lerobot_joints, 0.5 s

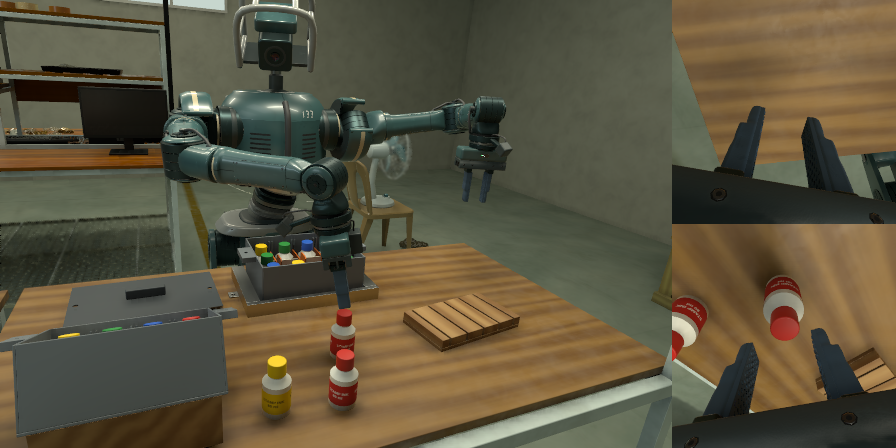R joints 87 9 -86 54 -90 80 -25, 603 -24 128, 8 19 -98, -94 35 -1, 46. L joints 131 78 -120 107 -79 99 7, 388 413 225, -1 0 -100, -35 -94 0, 33. Torso joints 407. Base. Camera 1243 -317 492, -87 37 -32, 37 93 6
{"right_j1.pos": 87.0, "right_j2.pos": 9.1, "right_j3.pos": -86.0, "right_j4.pos": 53.6, "right_j5.pos": -89.9, "right_j6.pos": 80.3, "right_j7.pos": -25.3, "right_grip.pos": 42, "left_j1.pos": 131.3, "left_j2.pos": 78.4, "left_j3.pos": -119.8, "left_j4.pos": 106.6, "left_j5.pos": -79.3, "left_j6.pos": 98.5, "left_j7.pos": 6.6, "left_grip.pos": 30, "t1.pos": 407.1, "forward.pos": 0.0, "left.pos": 0.0, "turn_left.pos": 0.0}

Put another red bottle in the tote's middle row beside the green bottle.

{"right_j1.pos": 83.4, "right_j2.pos": 8.1, "right_j3.pos": -87.3, "right_j4.pos": 51.9, "right_j5.pos": -91.3, "right_j6.pos": 76.7, "right_j7.pos": -26.6, "right_grip.pos": 19, "left_j1.pos": 131.3, "left_j2.pos": 78.4, "left_j3.pos": -119.8, "left_j4.pos": 106.6, "left_j5.pos": -79.3, "left_j6.pos": 98.5, "left_j7.pos": 6.6, "left_grip.pos": 30, "t1.pos": 407.1, "forward.pos": -0.2, "left.pos": -0.1, "turn_left.pos": 0.0}
